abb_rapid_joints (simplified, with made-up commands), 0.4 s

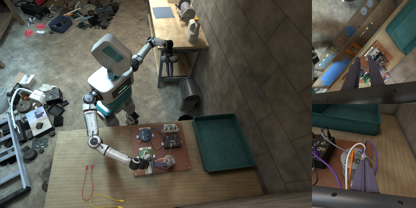R joints 78 39 -83 55 -57 39 129, 744 -205 120, 59 59 -55, 71 -71 0, 1. L joints 76 102 -38 119 -58 87 122, 354 365 320, 45 -36 -82, 89 18 41, 20. Torso joints 376. Base. Camera 790 -489 1411, -28 44 -86, 79 62 6
T_ROB_R: MoveAbsJ [78.4,39.0,-83.0,55.2,-56.5,38.7,129.2], v10, fine, tool0;
T_ROB_R: g_MoveTo 1.1;
T_ROB_L: MoveAbsJ [76.1,102.4,-38.0,118.8,-57.9,87.0,122.0], v10, fine, tool0;
T_ROB_L: g_MoveTo 20.1;
Set_torso [376.2];
Set_base [0.0,0.0,0.0];

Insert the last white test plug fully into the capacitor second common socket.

T_ROB_R: MoveAbsJ [85.6,36.8,-89.1,53.4,-61.3,45.2,138.0], v80, fine, tool0;
T_ROB_R: g_MoveTo 20.0;
T_ROB_L: MoveAbsJ [76.1,102.4,-38.1,118.8,-57.9,87.0,122.0], v10, fine, tool0;
